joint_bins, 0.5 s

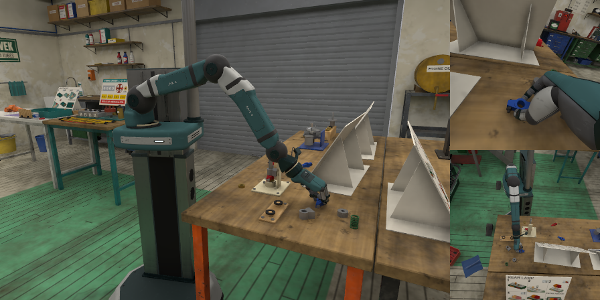R joints -82 65 84 -14 41, 125 692 17, -36 30 -88, 64 76 0, 11, tips 15 28 124, 15 64 125, 7 44 69. Torso joints 686. Base. Camera 1148 575 471, -94 -21 -26, -21 98 -2

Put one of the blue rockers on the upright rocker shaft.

128 118 134 131 128 0 128 128 128 128 128 128 128 128 124 128 128 128 128
